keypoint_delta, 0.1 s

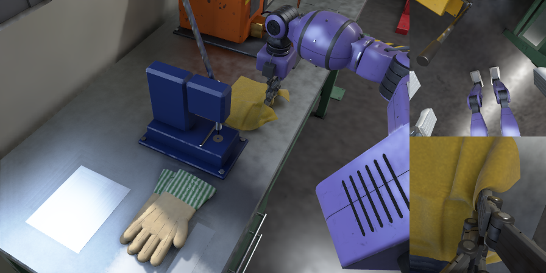R 191 727 843, 0 100 0, 86 0 -51, 0. L -198 564 -61, 0 100 0, -28 0 96, 128. Camera 788, -1 73 68, 100 1 0

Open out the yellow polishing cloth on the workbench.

R482491511500500500500500500 L500500500
